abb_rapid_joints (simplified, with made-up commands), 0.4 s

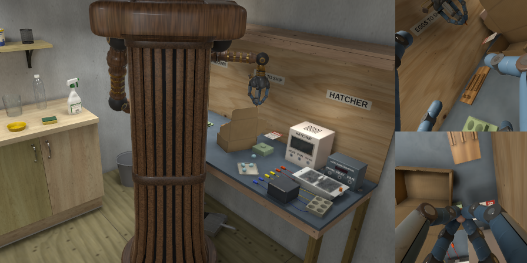R joints -18 71 101 118 -68 -89 10, 452 -564 1123, 0 0 -100, -38 -92 0, 10, tips 0 -14 179, 14 0 178, 1 15 179, -15 0 179. L joints 29 24 -67 65 119 -67 -14, 591 -162 1043, -12 -99 0, -99 12 1, 109, tips 0 65 179, 110 0 179, 0 -64 179, -129 0 171. Torso joints 602. Base. Camera -1605 -21 1858, 91 -7 -42, -6 -100 3
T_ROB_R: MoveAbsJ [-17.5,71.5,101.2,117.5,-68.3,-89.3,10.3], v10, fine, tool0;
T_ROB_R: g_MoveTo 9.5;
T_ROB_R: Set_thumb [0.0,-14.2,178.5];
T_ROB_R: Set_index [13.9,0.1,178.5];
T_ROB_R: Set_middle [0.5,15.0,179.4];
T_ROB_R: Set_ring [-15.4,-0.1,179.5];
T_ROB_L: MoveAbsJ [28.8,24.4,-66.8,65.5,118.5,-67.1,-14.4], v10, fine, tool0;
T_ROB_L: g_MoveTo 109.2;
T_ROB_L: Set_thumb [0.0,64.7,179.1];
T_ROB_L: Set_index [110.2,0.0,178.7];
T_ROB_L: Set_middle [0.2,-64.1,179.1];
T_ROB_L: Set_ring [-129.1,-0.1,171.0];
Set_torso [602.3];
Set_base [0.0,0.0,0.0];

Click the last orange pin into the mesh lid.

T_ROB_R: MoveAbsJ [-6.8,68.0,99.7,120.4,-66.1,-92.9,-10.2], v300, fine, tool0;
T_ROB_R: g_MoveTo 0.0;
T_ROB_R: Set_thumb [0.0,0.0,170.1];
T_ROB_R: Set_index [-6.4,1.0,166.0];
T_ROB_R: Set_middle [-1.6,-8.9,165.2];
T_ROB_R: Set_ring [8.9,0.7,164.9];
T_ROB_L: MoveAbsJ [28.7,24.4,-66.8,65.5,118.6,-67.1,-14.3], v10, fine, tool0;
T_ROB_L: g_MoveTo 109.7;
T_ROB_L: Set_thumb [0.0,64.4,179.1];
T_ROB_L: Set_index [110.4,0.0,178.9];
T_ROB_L: Set_middle [0.2,-63.7,179.1];
T_ROB_L: Set_ring [-128.6,-0.1,170.7];
